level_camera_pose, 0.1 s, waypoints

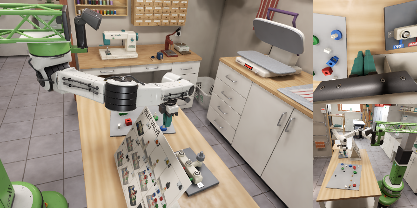R 94 634 835, 0 100 0, 44 0 -90, 7. Base. Camera 769, 4 53 85, 100 -7 0
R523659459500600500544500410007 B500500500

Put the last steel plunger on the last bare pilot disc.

R536658437499600500544500410000
